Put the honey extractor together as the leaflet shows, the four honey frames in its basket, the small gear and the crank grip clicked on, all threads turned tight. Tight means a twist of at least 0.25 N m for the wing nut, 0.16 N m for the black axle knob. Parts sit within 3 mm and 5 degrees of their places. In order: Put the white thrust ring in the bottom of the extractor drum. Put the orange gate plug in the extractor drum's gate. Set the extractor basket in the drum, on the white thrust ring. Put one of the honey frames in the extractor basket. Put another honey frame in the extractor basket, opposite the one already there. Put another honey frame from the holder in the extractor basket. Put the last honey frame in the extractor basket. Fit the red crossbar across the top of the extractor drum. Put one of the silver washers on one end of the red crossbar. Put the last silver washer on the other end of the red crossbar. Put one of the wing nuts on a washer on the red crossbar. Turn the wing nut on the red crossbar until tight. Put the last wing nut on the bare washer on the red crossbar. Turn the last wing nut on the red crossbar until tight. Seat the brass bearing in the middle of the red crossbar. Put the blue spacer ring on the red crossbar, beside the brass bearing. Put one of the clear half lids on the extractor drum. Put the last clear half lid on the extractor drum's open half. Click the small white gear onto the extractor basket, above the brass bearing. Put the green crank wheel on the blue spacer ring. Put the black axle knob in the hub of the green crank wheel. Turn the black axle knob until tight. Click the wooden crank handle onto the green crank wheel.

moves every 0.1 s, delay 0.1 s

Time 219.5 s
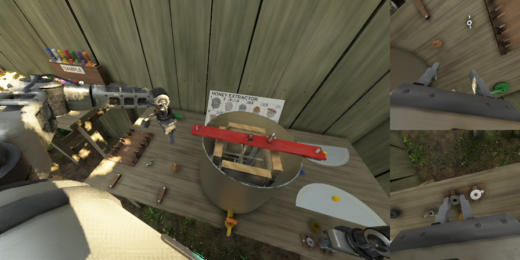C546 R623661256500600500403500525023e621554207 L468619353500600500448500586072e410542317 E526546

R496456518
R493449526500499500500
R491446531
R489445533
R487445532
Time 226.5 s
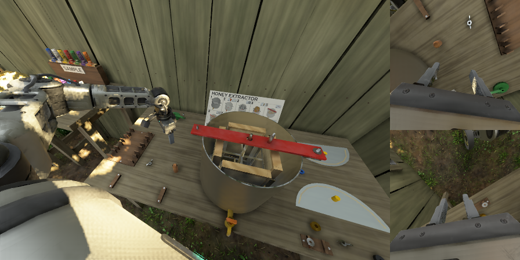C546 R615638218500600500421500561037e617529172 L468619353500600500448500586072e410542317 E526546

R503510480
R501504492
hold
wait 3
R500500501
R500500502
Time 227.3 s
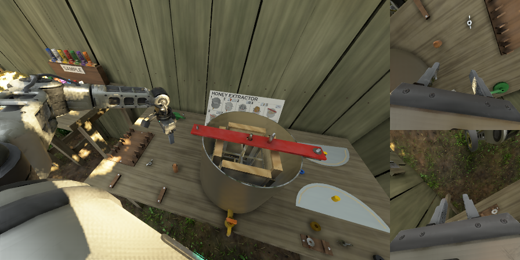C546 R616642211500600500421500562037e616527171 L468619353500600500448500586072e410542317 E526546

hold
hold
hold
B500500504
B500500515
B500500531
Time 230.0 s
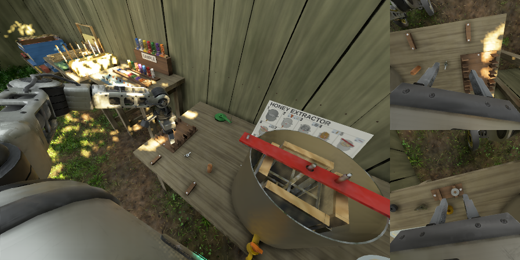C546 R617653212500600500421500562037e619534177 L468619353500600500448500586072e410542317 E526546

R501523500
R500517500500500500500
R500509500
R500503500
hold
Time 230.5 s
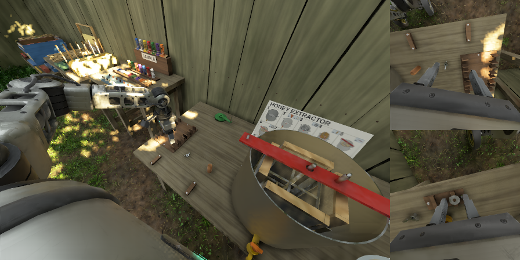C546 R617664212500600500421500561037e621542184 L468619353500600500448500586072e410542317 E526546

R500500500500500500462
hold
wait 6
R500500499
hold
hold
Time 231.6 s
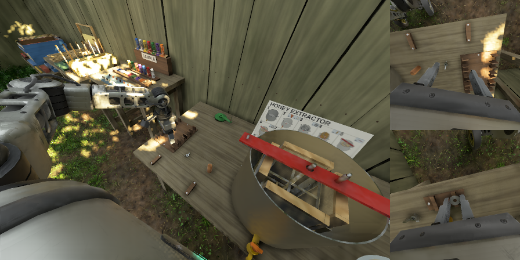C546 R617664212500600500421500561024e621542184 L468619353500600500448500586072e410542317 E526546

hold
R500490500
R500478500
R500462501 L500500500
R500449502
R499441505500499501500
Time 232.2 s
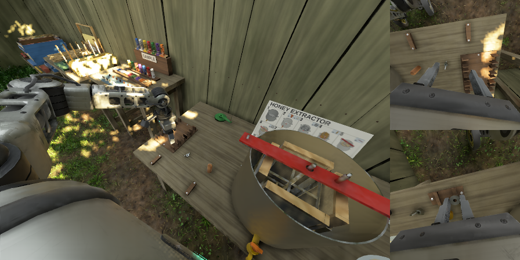C546 R617658212500600500421500561024e620536179 L468619353500600500448500586072e410542317 E526546

R498439508499498501500
R497440513499497501500e481475472
R496441517499496501500e482484477
R495443522499495501500
R492445527499494501500
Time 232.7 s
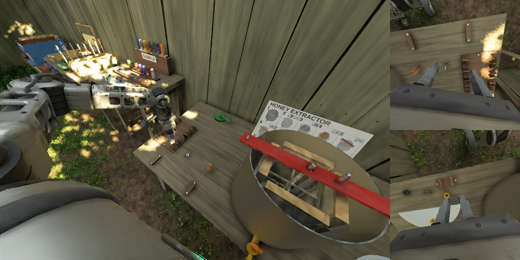C546 R616623217500600499419500558024e611521163 L468619353500600500448500586072e410542317 E526546

R489449533498493501500
R485453538498492501500
R480460543499492501500
R475466546499492501500
R469471547499491501500
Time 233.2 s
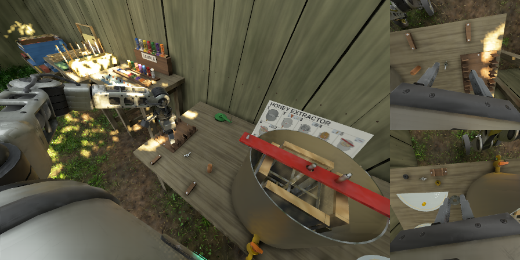C546 R609596235499600497412500547024e613523167 L468619353500600500448500586072e410542317 E526546

R465476547500491501500
R462481546501492500500e520521564
R460485545501493500500e514517569
R459488545501493500500
R458490546501492500500
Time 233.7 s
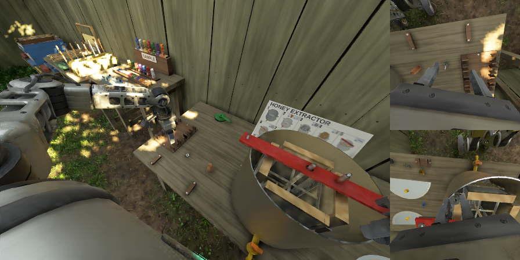C546 R590584259499600496406500533024e625535198 L468619353500600500448500586072e410542317 E526546

R459490547502492500500
R460491548502491500500
R462491550502490500500e481493563
R465490551501490500500e477485558
R469488553501490500500e473486553
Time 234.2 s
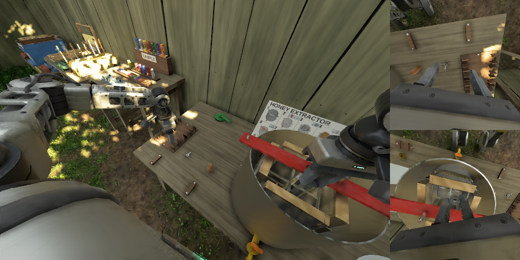C546 R568579285500600498402500517024e619539237 L468619353500600500448500586072e410542317 E526546

R471488554502489500500e469489548
R473489555502488501500e467480544
R475490556501488501500e464481540
R479493552501489500500e463489534
R483497544502490500500e468494526
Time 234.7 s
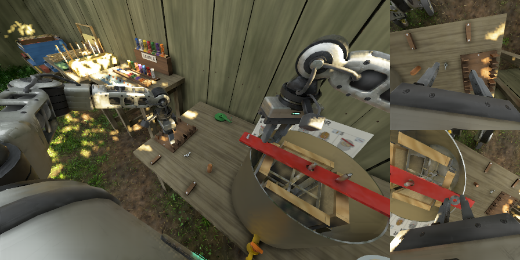C546 R553573314500600499400500497024e602529262 L468619353500600500448500586072e410542317 E526546

R490506527e480501516
R497512513501497501500e492505507
R501510504
hold
R500500500
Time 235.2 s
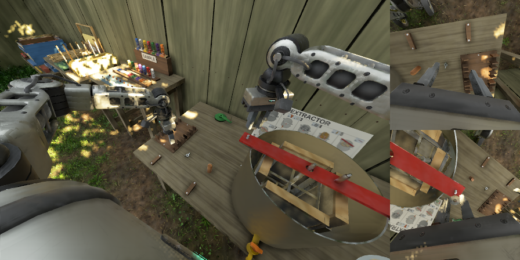C546 R548576326500600500401500487024e592530270 L468620353500600500448500586072e410542317 E526546

hold
R500501500
R500506501
R499513501
R499518501
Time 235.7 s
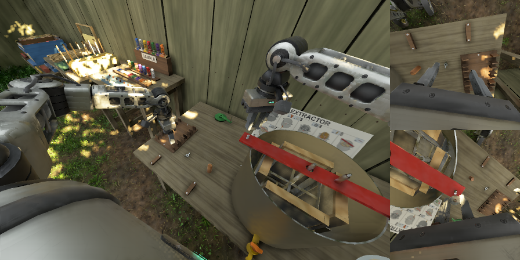C546 R548577327500600500401500487024e592530270 L468620353500600500448500586072e410542317 E526546

R499519501
R499516500
R500512500
R500510500
R500508500
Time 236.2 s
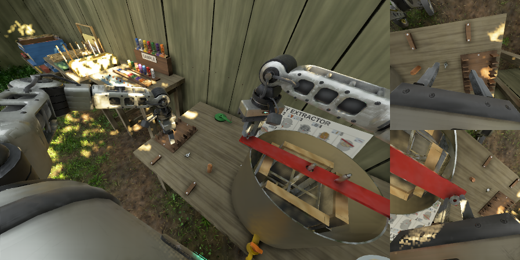C546 R547586327500600500401500487024e592534270 L468620353500600500448500586072e410542317 E526546

R500505500500500499500
hold
hold
hold
R500502500
R500505500
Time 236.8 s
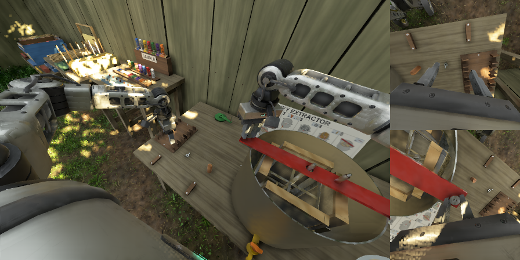C546 R548587327500600500401500487024e592535270 L468620353500600500448500586072e410542317 E526546

R500506500
R500505500
R500503500
hold
hold
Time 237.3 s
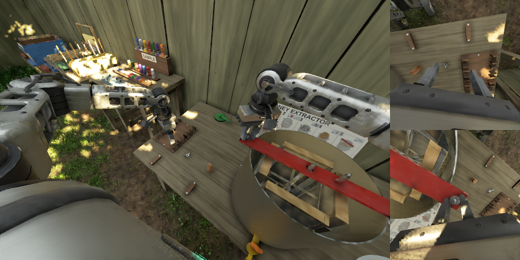C546 R547590327500600500401500487024e592537270 L468620353500600500448500586072e410542317 E526546

R500500500500500500514
hold
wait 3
R500499500
R500494500 L502504500500500500464
R500484500 L506511501
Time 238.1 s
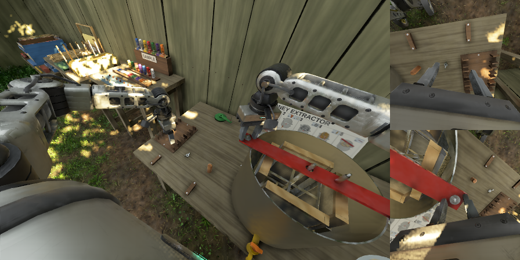C546 R547590327500600500401500487038e592537270 L468620353500600500448500586072e410542317 E526546

R501475494 L513522502
R502468482 L520533503500499500500
R503464468500501500500 L526540504
R504465454 L529544504500499500500
R504466446500501501500e528477474 L529546504500498500500
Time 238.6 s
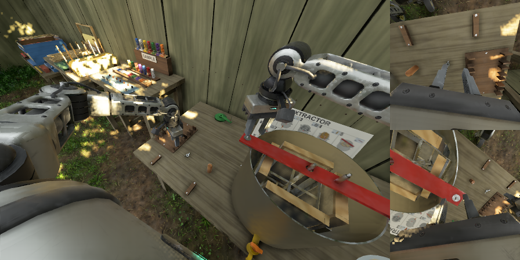C546 R548576320500600501401500488038e597530267 L476633354500600500448500585036e419549320 E526546

R504466443e527472471 L526545504
R504466443499501500500e523473471 L518538503
R504466443499502500500e520471469 L509528502
R504467443499502500500e517473468 L503517501
R504468445499502500500e515479469 L501507500
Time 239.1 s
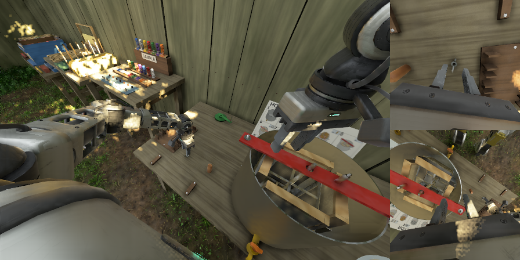C546 R550557290500600502401500490038e610517251 L488654356500600500446500584036e437562322 E526546

R504473453e511484474
R503480466498501500500
R502487480
R501494491
R500499498
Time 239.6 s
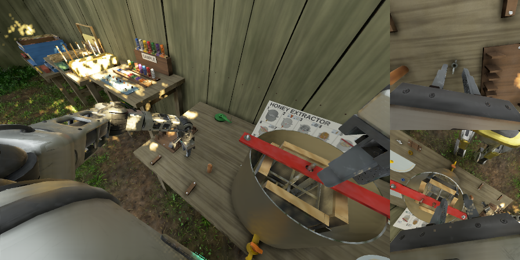C546 R552545270500600501400500492038e616509239 L488656356500600500446500584036e438563322 E526546

hold
hold
hold
L501506501500499500500
L502512502
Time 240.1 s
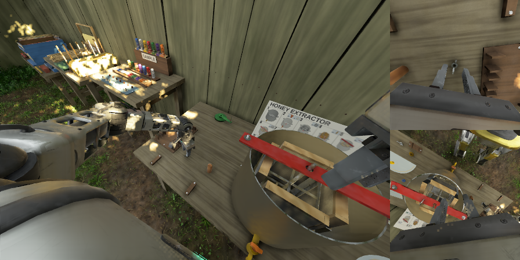C546 R552545268500600500400500492038e616509239 L488656356500600500446500584036e438563321 E526546

L503516501
L502516500
L501516500
L500514500
L500508500
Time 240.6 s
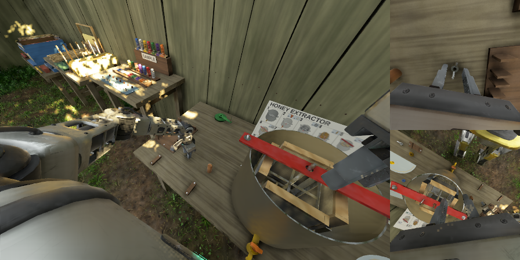C546 R552545268500600500400500492038e616509239 L489664357500600500445500584036e443567320 E526546

hold
hold
L500500500500500500464
hold
hold
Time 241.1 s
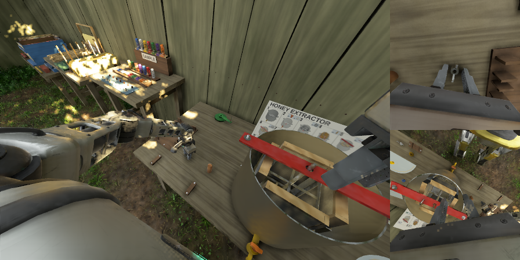C546 R552545268500600500400500492038e616509239 L489666357500600500445500584018e444568319 E526546

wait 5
L501500500
hold
hold
L500501500
hold
L500499500
L500491500
L501480499
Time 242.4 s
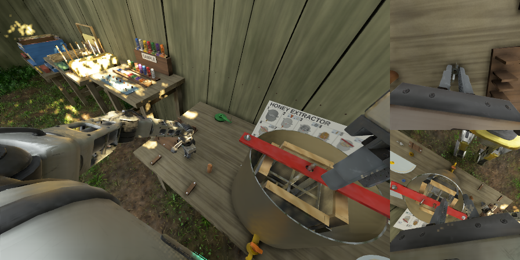C546 R552545268500600500400500492038e616509239 L489666357500600500445500584017e444568319 E526546

L508466496
L516457493
L525452489
L531452485
L534452484
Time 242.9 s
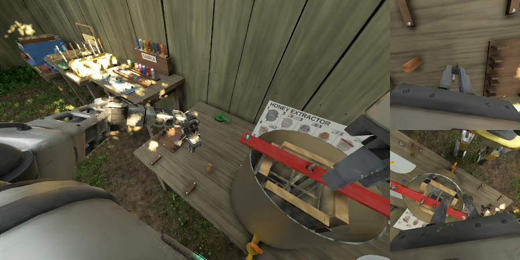C546 R552545268500600500400500492038e616509239 L497645353500600500445500584017e439559323 E526546

L535452484
L535451484
L534451483500499500500e520479509
L533451483
L532451484499499501500
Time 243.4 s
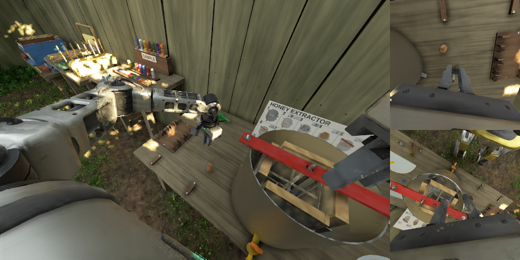C546 R552544268500600500400500492038e616508239 L516618344500600501445499583017e446549328 E526546

L532451484499499500500
L532450483500498500500
L531450482500498500500
L532451482500498500500
L532452483500498500500
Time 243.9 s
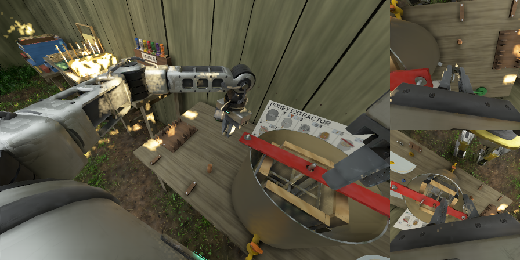C546 R552544268500600500400500492038e615508239 L533591335500600500442500582017e459538330 E526546

L531454483500498500500
L527462485500498500500
L522473488500498500500
L513490493
L506503497
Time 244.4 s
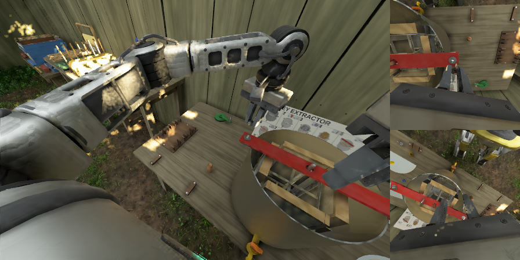C546 R552544268500600500400500492038e615508239 L547572327499600500439499579017e475527327 E526546

L501506499
L500503500
hold
hold
L500509501
L501517501
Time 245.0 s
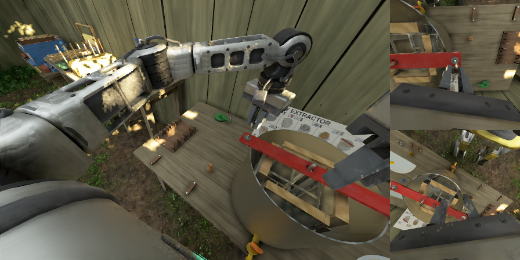C546 R552544268500600500400500492038e615508239 L548573327500600500439499579017e476528326 E526546

L501521501
L501520500499500499500
L500517500
L500514500
L500511500
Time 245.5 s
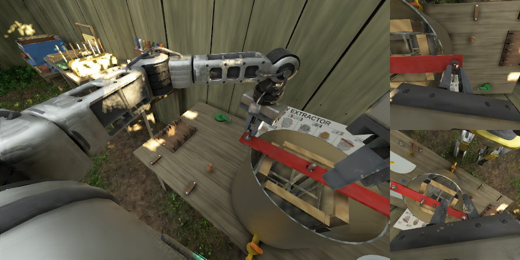C546 R552544268500600500400500492038e615508239 L548583327500600499439501579017e476533326 E526546

L500510500
L500510500
hold
L500510499500500501500
hold
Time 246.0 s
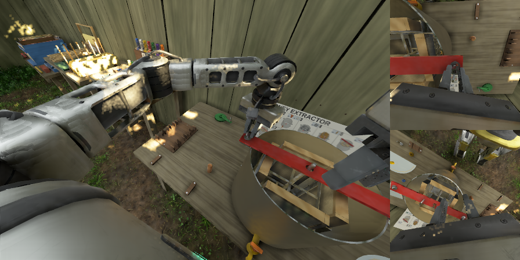C546 R552544269500600500400500492038e616509239 L548585327501600500439501579017e476534327 E526546

hold
hold
L499508499
L500507499
L500506499
L499504498
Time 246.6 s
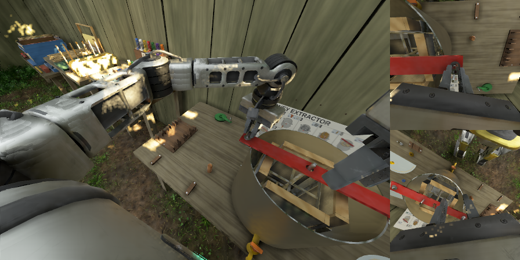C546 R552544268500600500400500492038e616509239 L548585327501600500439500579017e476534327 E526546

hold
R500500500 L499504499
hold
L500500500
L500502500
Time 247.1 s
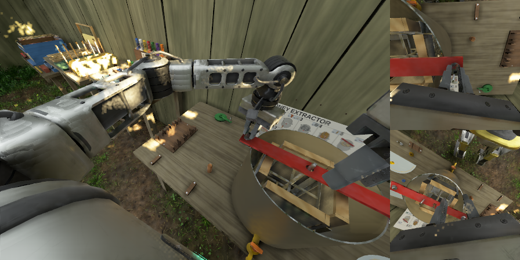C546 R552544268500600500400500492038e615508239 L548586327500600500439500579017e476534326 E526546

L500504500
L500504500500500499500
L500505500
L500506501
L500506501
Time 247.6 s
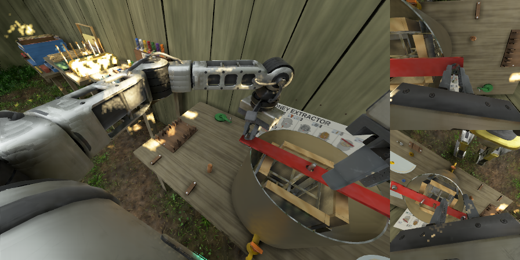C546 R552544268500600500400500492038e616508239 L548587327501600500439501579017e475535327 E526546

L500505501500500500500
hold
L500505500
hold
L500500501
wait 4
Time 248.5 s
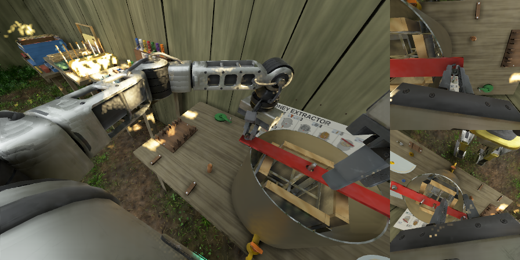C546 R552544268500600500400500492038e615508239 L548587327501600500439501579017e475535327 E526546

L500501501500521500500
L500501501501541500500
L500501501501549500500
L501501501501550500500
L501501501501550500500
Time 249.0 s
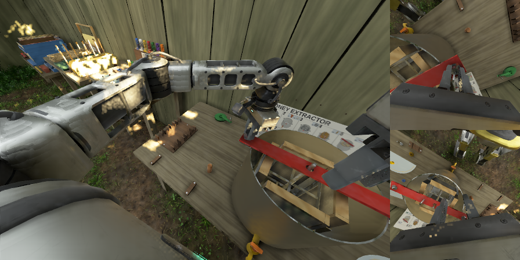C546 R552544268500600500400500492038e615508239 L548587327501600500492500600017e475534327 E526546

L501501502501550499500
L501501502501550499500
L501501502501550499500
L501501502501550499500
L501501502502551499500
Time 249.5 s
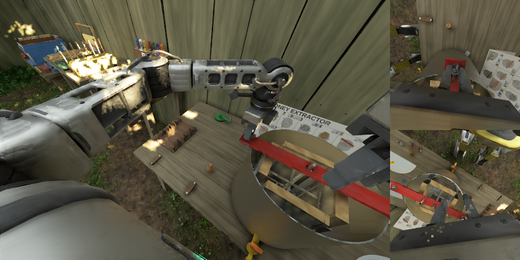C546 R552544268500600500400500492038e616508239 L548587327501600499575500567017e475534327 E526546

L502501502502551499500
L502500502501550499500
L502500502501550499500
L502500501502550499500
L502500501501550499500
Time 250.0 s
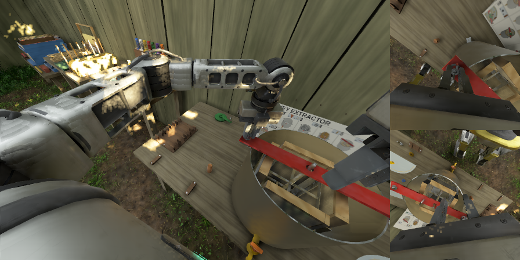C546 R552544268500600500400500492038e616508239 L548587327501600499599499489017e475533327 E526546

L502500501501547499539
L502500501501530499500
hold
hold
hold
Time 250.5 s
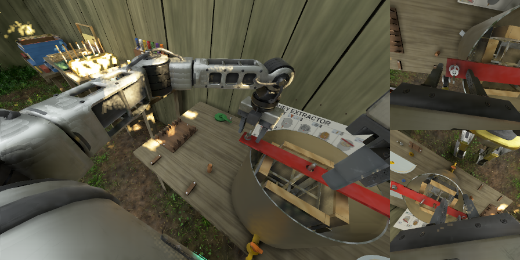C546 R552544268500600500400500492038e615508239 L548587327501600500574499432056e475532326 E526546

hold
L505497494
L511494491500499501500
L515495499500491501500
L517499509500483501500
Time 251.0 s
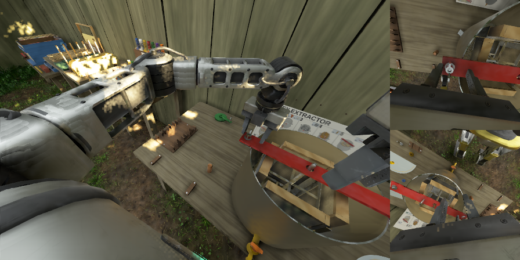C546 R552544268500600500400500492038e616508239 L551586325500600500575500434056e478532326 E526546

L518501509500478500500
L519501502500478500500
L514500495500478500500
L510500489500478499500
L504500487500478499500
